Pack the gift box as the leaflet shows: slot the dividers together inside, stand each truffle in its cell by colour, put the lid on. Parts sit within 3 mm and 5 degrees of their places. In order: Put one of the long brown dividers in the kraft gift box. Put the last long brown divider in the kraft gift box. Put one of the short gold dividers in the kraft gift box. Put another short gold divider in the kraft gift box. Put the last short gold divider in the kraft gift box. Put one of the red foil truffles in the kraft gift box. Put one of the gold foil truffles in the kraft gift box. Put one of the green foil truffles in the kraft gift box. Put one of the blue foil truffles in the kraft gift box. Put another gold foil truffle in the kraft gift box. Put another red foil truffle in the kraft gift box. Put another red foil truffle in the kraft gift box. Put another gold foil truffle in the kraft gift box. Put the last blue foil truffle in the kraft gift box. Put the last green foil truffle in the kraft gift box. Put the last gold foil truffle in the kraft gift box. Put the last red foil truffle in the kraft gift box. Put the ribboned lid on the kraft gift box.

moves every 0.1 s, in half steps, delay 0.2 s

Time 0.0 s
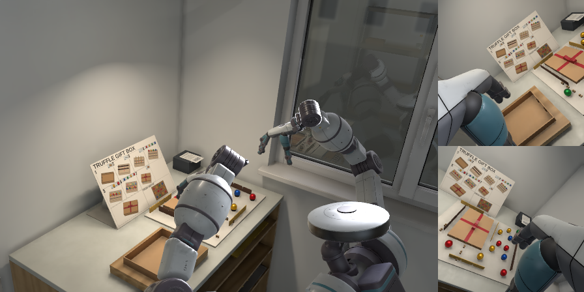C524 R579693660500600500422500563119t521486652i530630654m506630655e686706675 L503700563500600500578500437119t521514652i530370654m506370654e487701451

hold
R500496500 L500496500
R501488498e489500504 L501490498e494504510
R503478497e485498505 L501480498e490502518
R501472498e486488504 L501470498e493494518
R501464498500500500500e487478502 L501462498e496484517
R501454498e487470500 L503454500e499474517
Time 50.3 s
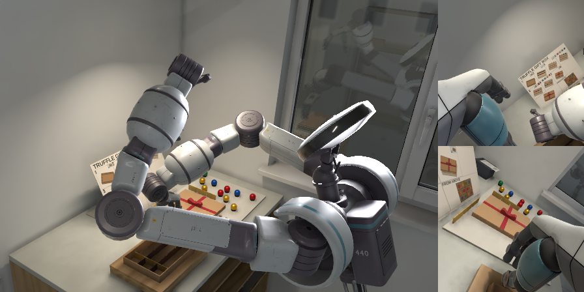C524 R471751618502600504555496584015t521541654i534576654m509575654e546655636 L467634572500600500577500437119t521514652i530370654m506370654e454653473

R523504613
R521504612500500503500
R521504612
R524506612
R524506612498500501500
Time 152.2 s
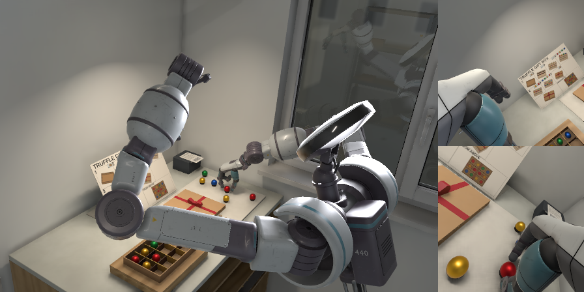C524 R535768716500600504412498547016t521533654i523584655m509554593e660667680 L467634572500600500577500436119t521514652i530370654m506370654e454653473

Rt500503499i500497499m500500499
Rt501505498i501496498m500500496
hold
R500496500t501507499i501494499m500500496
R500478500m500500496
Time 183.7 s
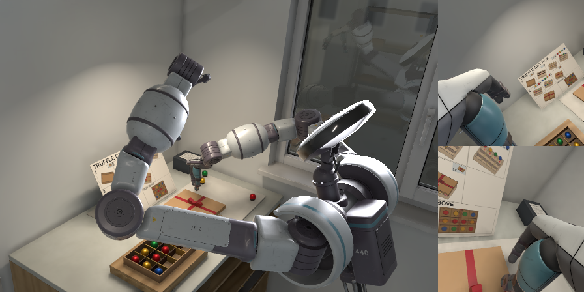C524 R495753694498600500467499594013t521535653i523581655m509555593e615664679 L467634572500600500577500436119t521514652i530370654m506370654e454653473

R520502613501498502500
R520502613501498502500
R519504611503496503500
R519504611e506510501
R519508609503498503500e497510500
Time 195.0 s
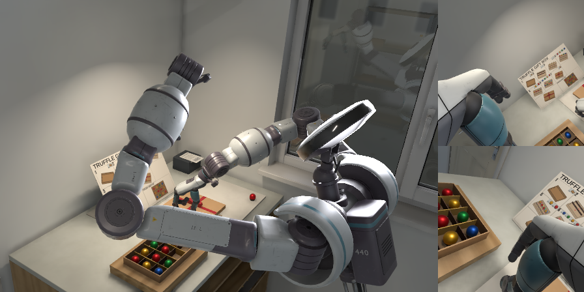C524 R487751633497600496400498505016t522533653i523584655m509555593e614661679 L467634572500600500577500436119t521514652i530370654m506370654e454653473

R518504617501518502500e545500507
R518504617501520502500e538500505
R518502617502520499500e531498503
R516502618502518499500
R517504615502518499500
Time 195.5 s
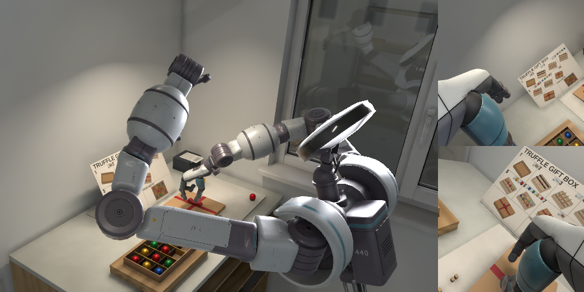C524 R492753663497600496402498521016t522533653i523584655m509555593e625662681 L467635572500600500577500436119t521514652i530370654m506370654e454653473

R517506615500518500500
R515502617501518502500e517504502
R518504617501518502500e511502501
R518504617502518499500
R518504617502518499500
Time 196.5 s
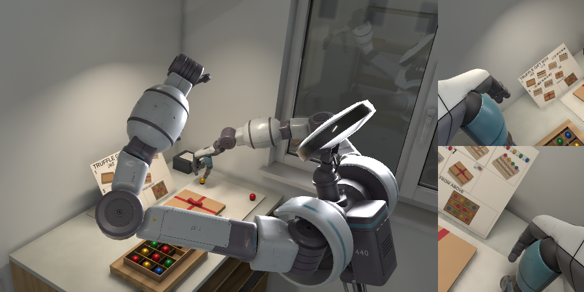C524 R501755723497600497413498550016t522533653i523584655m509555593e630667682 L467634572500600500577500436119t521514652i530370654m506370654e454653473

R502508524
hold
hold
hold
R501512492t499499500i499501500
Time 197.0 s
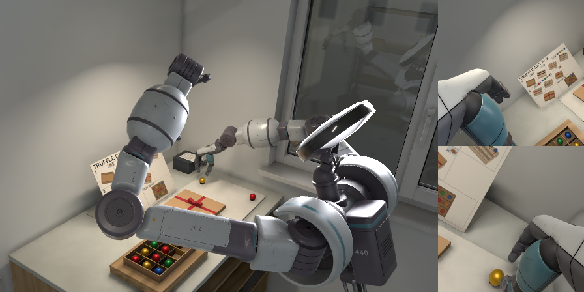C524 R503758735496600497415498552016t522533653i523584655m509555593e628670682 L467634572500600500577500436119t521514652i530370654m506370654e454653473

R500524484t500496500i499504500
R500534487
R498534494t500497500
R500534497
R502528499
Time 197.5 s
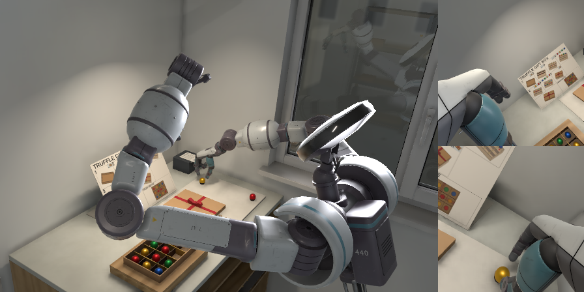C524 R503762733496600498415498552020t521530653i522587655m509555593e628671682 L467635572500600500577500436119t521514652i530370654m506370654e454653473

R500514500
hold
hold
hold
Rt500503500i500496500
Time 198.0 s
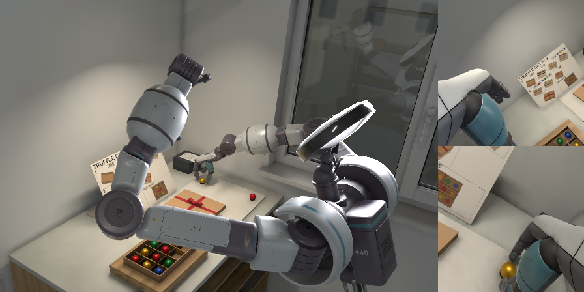C524 R503767733496600498415498552022t521529653i522587655m509555593e627674682 L467634572500600500577500436119t521514652i530370654m506370654e454653473

Rt500506500i501493500
Ri501493500
Rt500505500i501493500
Rt500500499i500497499
Rt500503499i500494498m500500498
Rt500504499m500499496
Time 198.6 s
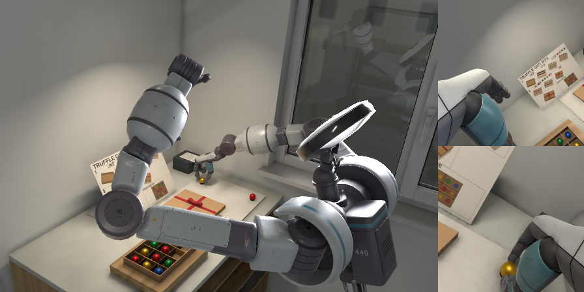C524 R503767733496600498415498552014t522534653i523581656m509555593e627674682 L467635572500600500577500436119t521514652i530370654m506370654e454653473

Rt501506499
R500496500m500500496
R500478500m500500496
R500456497t500505499m500500496
R499432483502498499500m500500496
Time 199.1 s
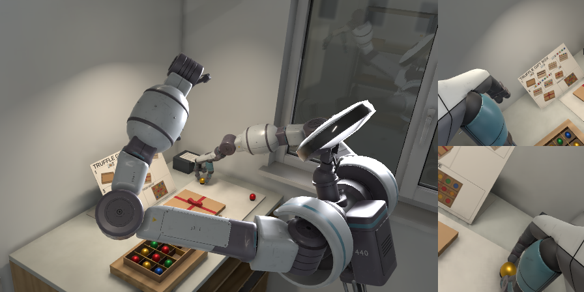C524 R503767733496600498415498552013t522533653i523580655m509554589e627674682 L467635572500600500577500436119t521514652i530370654m506370654e454653473

R497424464502494499500e518458500
R491440432500488500500e518464500
R490468405499484498500e520474499
R488490391499482498500e516486500
R487492389499480498500e510486500
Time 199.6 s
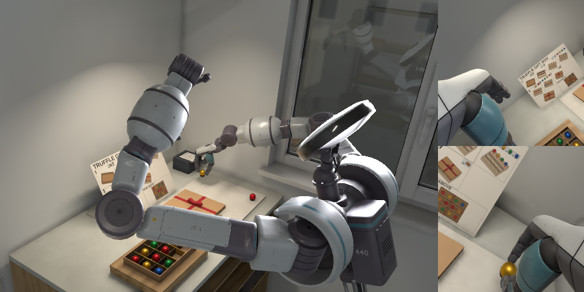C524 R502752726496600499413497549013t521533653i523580655m509554584e631666682 L467634572500600500577500436119t521514652i530370654m506370654e454653473

R489496388497480500500e507490499
R489496388497480500500e502490499
R487496386497480500500e494494499
R487496386499480498500e492492499
R487496386499482498500e486494499
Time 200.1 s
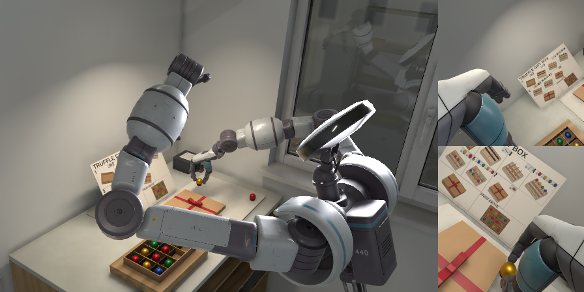C524 R499750697497600498406497533013t521533653i523580655m509554584e634662682 L467634572500600500577500436119t521514652i530370654m506370654e454653473

R486492388498482501500e483494498
R487496386498480501500e477494498
R489498388499480498500e472494497
R489494388499480498500e472492497
R489496388497480500500e465492495
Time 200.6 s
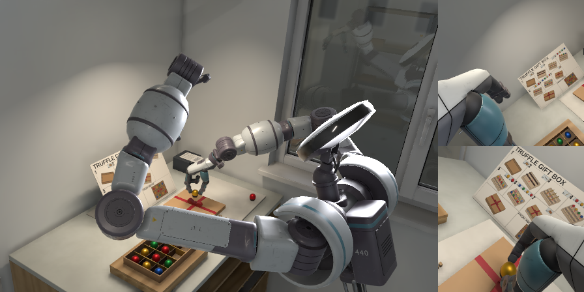C524 R495749667497600498401497516013t521533653i523580655m509554584e630661681 L467635572500600500577500436119t521514652i530370654m506370654e454653473

R489498388497482500500
R486492388500482500500
R490498387500480500500
R489496388498480501500e447496489
R489496388497480500500
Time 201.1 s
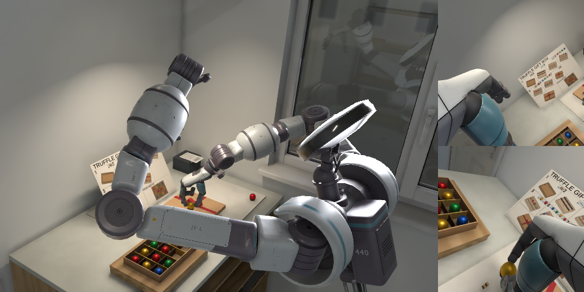C524 R492748638498600497400498499013t521533653i523580655m509554584e621659680 L467635572500600500577500436119t521514652i530370654m506370654e454653473

R489494388499482498500
R486494388500482500500
R487496386498480501500e434496479
R487498389497482500500
R488500391499484498500
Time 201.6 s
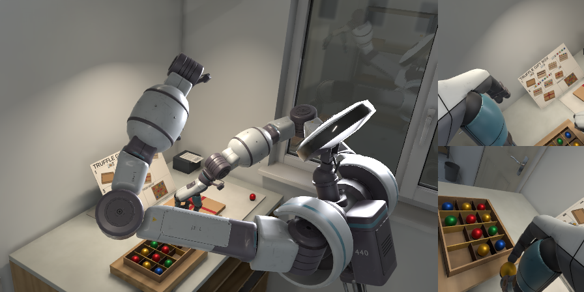C524 R488746609499600497402498482013t521533653i523580655m509554584e606659677 L467634572500600500577500436119t521514652i530370654m506370654e454653473

R489510395500486500500
R490514405498490501500
R493518428498496501500e447516476
R496516454e467512485
R499510480
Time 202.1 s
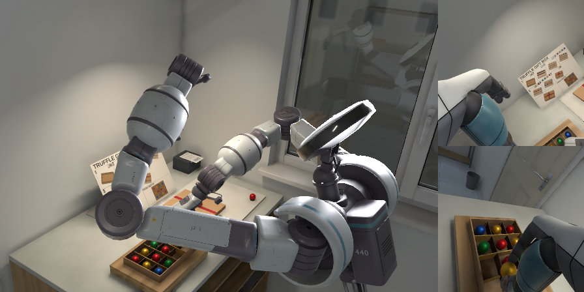C524 R485748581499600496405498469013t521533653i523580655m509554584e587660670 L467635572500600500577500436119t521514652i530370654m506370654e454653473

R499502496
hold
hold
R496512501
R493526501500498500500
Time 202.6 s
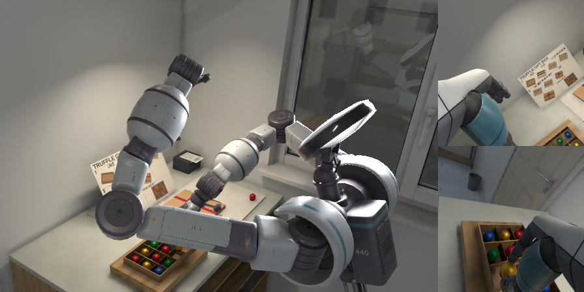C524 R484750575499600496405498469013t521533653i523580655m509554584e583662668 L467635572500600500577500436119t521514652i530370654m506370654e454653473

R494534499
R497532500
R500528500
R500520500
R500512500
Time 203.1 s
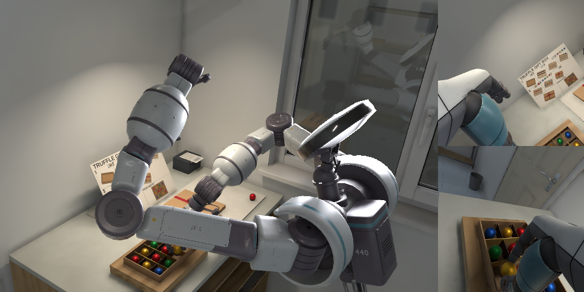C524 R483756575499600496405498468013t521533653i523580655m509554584e581666667 L467635572500600500577500436119t521514652i530370654m506370654e454653473

hold
hold
hold
Rt500503500i500498500
Rt499500500i500499500
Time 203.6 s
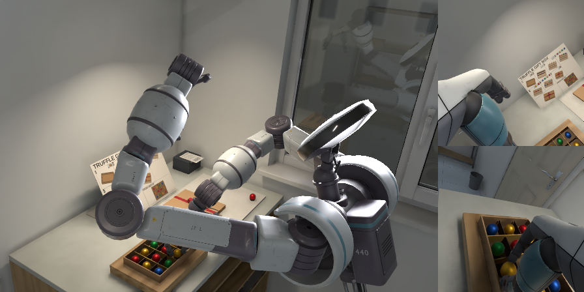C524 R483759575499600496405498468013t521533653i523580655m509554584e581669667 L467634572500600500577500436119t521514652i530370654m506370654e454653473

Rt500499500i500501500
hold
hold
hold
Ri499502500m500500503
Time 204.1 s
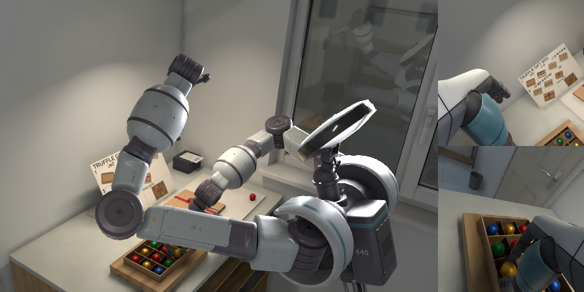C524 R483759575499600496405498468015t521532653i523581655m509554584e581669667 L467635572500600500577500436119t521514652i530370654m506370654e454653473

R501496502t500501500m500500506
R503478503i500502500m500500506
R506460511500502500500m499500506
R521456535500506500500m499500503
R541464562500510497500m500500502e565466529
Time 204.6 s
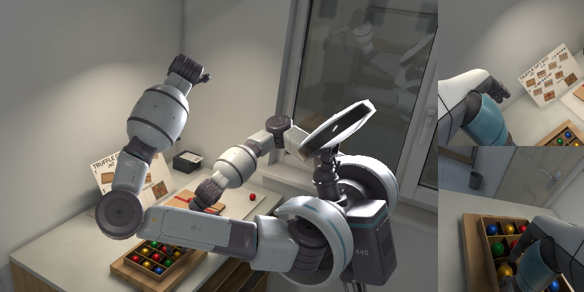C524 R483757575499600496405498468015t521533653i523583655m509554589e582668667 L467635572500600500577500436119t521514652i530370654m506370654e454653473

R554480585500514497500m500500501e587474537
R560494593502516499500e598488538
R562504594502516499500e600498534
R559504594502516499500e602498530
R559504594503516497500e600498524
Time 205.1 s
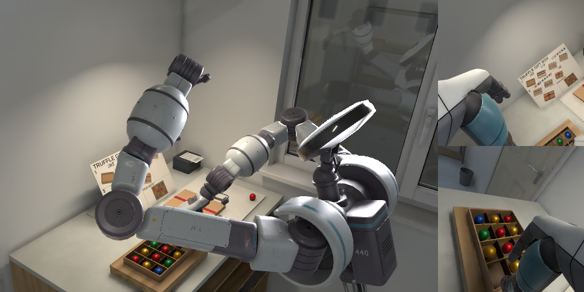C524 R494750592499600496403498477015t521533653i523583655m509554592e600662675 L467634572500600500577500436119t521514652i530370654m506370654e454653473

R559502594503516497500e600498519
R560504593502514496500e598498513
R560504596502514496500e601500510
R558504597502516499500e599498504
R560506593502516499500e602504502
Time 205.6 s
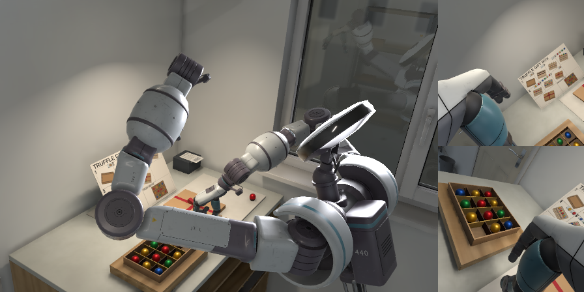C524 R510751616500600498400500491015t521533653i523583655m508554592e627662681 L467635572500600500577500436119t521514652i530370654m506370654e454653473

R559502594503516497500e598508497
R559504594503516497500e596506494
R559504594503516497500e589508489
R559504594503516497500e588506488
R560504596502516499500e584506483
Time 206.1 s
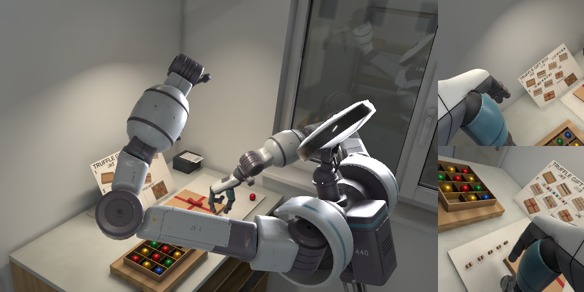C524 R526752641501600499400501506015t521533653i523583655m508554592e653663681 L467635572500600500577500436119t521514652i530370654m506370654e454653473

R560506596502516499500
R558498597503516497500
R562508592502516496500
R559504594502516499500
R557504595502516499500
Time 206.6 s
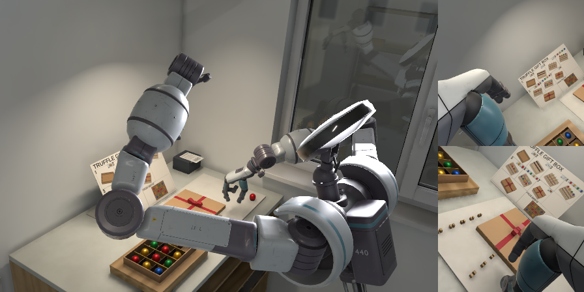C524 R542753666502600500402501520015t521533653i523583655m508554592e675666676 L467634572500600500577500436119t521514652i530370654m506370654e454653473

R560506596503514497500e550508480
R559508594503514497500e543508480
R554510588502512499500e536506484
R550516578502508499500
R538518559
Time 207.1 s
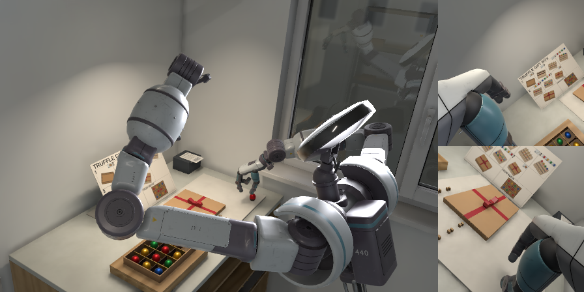C524 R558754690503600501406502533015t521533653i523583655m508554592e690670670 L467635572500600500577500436119t521514652i530370654m506370654e454653473

R526514541
R511508520
hold
hold
hold
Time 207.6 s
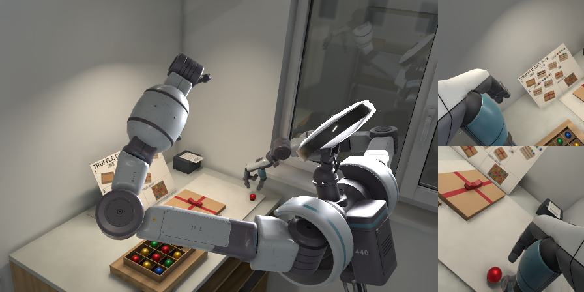C524 R566758704503600502407503536015t521533653i523583655m508554592e695671668 L467634572500600500577500436119t521514652i530370654m506370654e454653473

R500510490t500498500i499501500
R498522481t500495500i499504500
R499534483
R498536491t500497500
R499534496
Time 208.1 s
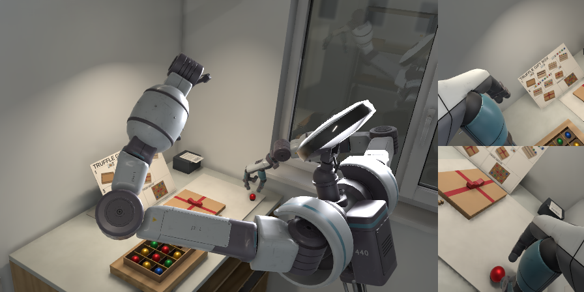C524 R566760702504600502407503536018t521531653i523585655m508554592e695671668 L467634572500600500577500436119t521514652i530370654m506370654e454653473

R500526500
R500516500
hold
hold
hold
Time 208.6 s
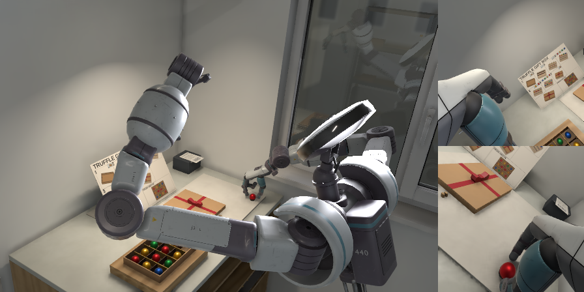C524 R566768701504600502407503536022t521529653i522587655m508554593e693672669 L467635572500600500577500436119t521514652i530370654m506370654e454653473

Rt500504500i500496500
Rt501506500i501494500
Rt500506500
Rt500505500i501494500
Rt499500500i501494500
Rt500502499i500496499
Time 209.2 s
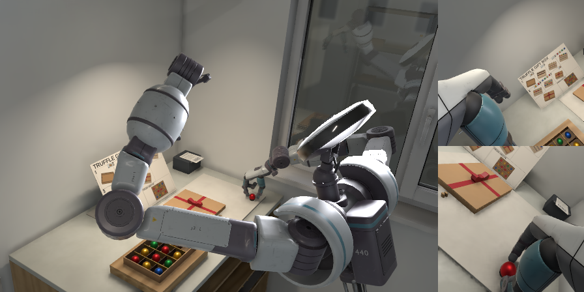C524 R566768701504600502407503536015t522534653i523582655m508554593e693672669 L467635572500600500577500436119t521514652i530370654m506370654e454653473

Rt500504499i500496499m500500497
Rt501506499m500499496
Rt501507499i501495499
Rm500500496
R500488500m500500496
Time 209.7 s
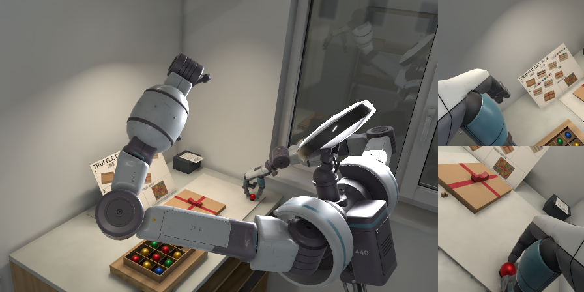C524 R566768701504600502407503536013t521534653i523580655m508554590e693672669 L467635572500600500577500436119t521514652i530370654m506370654e454653473

R500466500
R496442493t501505499m500501497
R487426477500498500500
R471432454500492500500
R453454430500488500500e475482513
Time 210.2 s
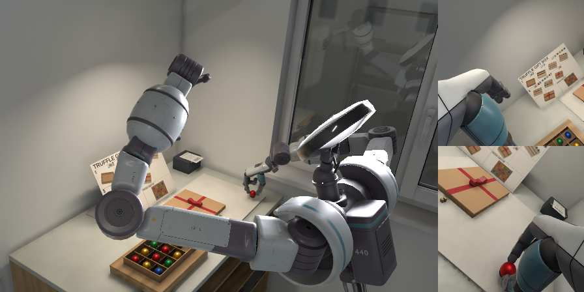C524 R566761700503600502407503536012t521535653i523580655m509554585e695672668 L467635572500600500577500436119t521514652i530370654m506370654e454653473

R442480413502486499500e460480520
R436490405500486500500e445480524
R437496404499486498500e443482526
R439494403500484500500e435484525
R439494403498484501500e429482524
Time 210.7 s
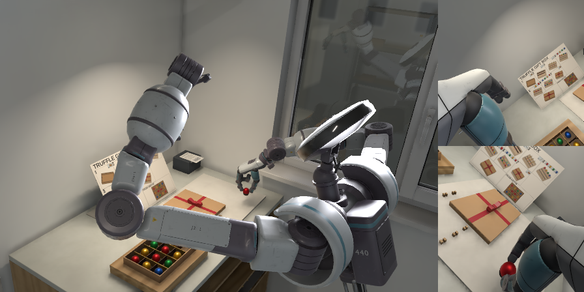C524 R554751682503600503404502527013t522534653i523580655m509555584e688668671 L467635572500600500577500436119t521514652i530370654m506370654e454653473

R439494403498484501500e424478524
R438496406500486500500
R437494404500486500500
R437492404498484501500
R439494403497484500500e402484513
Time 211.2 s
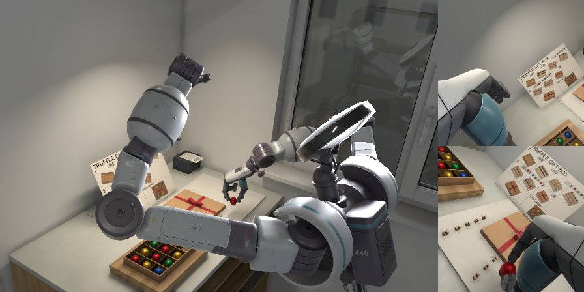C524 R537749657503600504401503514013t522534653i523580655m509555584e669663678 L467635572500600500577500436119t521514652i530370654m506370654e454653474

R440496404498486501500e402484510
R437494404498486501500e396484505
R442500403500484500500e396492502
R436492405500484500500e391490496
R437494404498484501500e393494492
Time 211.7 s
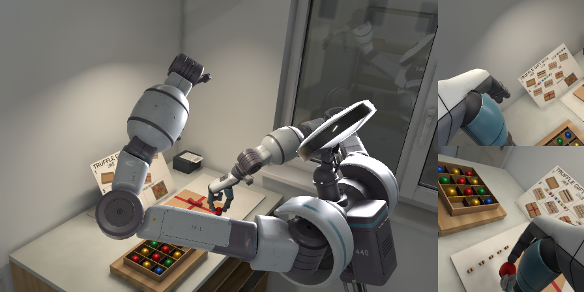C524 R521748632503600503400503501013t522534653i523580655m509555584e643659681 L467635572500600499577500437119t521514652i530370654m506370654e454653473

R438494406498486501500e393492486
R440496404498486501500e395494482
R440496404500486500500e393496476
R443504407500488500500e395504472
R443512415500490503500e404510470
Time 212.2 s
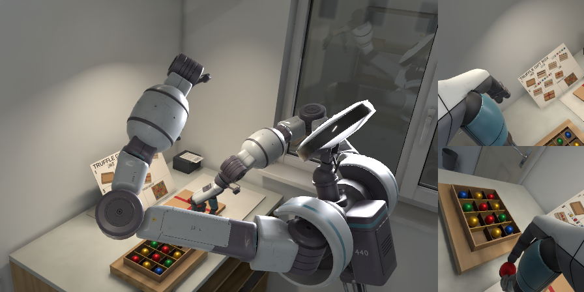C524 R504746608502600504401503487013t522534653i523580655m509555584e615657679 L467634572500600500577500436119t521514652i530370654m506370654e454653473

R455518429
R467516450
R483512473
R494506489
hold
